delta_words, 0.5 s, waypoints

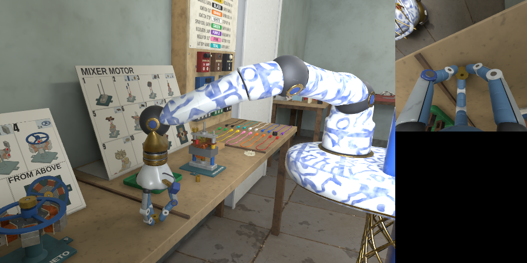R -97 394 656, -1 100 1, -99 -1 -13, 19, tips 0 -15 147, 17 10 147, -16 10 146. Base. Camera 412, 1 25 97, 100 -3 0

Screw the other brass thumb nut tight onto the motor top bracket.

R right 2 up 20 away 4 tipaway 0 close 15t500509496i490494495m509495495 B500500500
